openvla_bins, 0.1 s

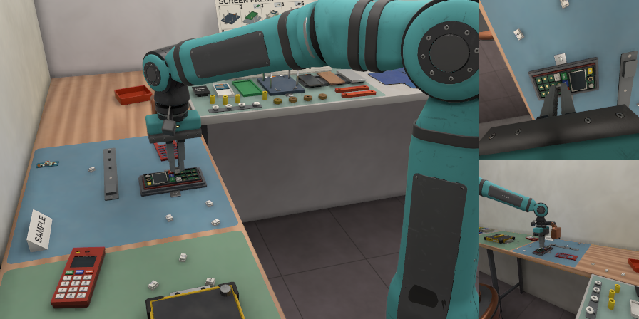R -141 12 1003, 0 87 49, -96 14 -24, 8. Camera 1372, 0 -87 -49

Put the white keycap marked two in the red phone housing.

128 128 128 128 129 128 17
